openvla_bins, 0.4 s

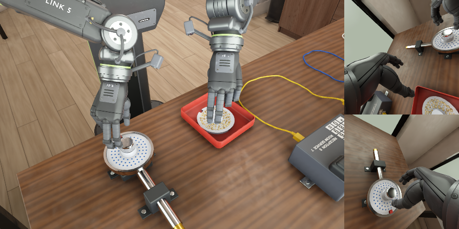R -108 39 549, 4 70 72, -23 70 -67, 50, tips 11 8 104, 20 70 105, 6 72 105, -9 35 50, -19 34 46. L 91 -20 549, 4 69 72, 14 -72 68, 70, tips 12 3 105, 20 -80 106, 5 -80 106, -8 -34 56, -18 -33 50. Camera 538, -4 -69 -72

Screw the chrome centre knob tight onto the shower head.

85 102 95 127 95 94 222 128 125 128 128 131 129 128 131 128 128 128 131 129 127 130 128 128 128 128 128 128 222 128 128 128 128 128 128 128 128 128 128 128 128 128 128 128
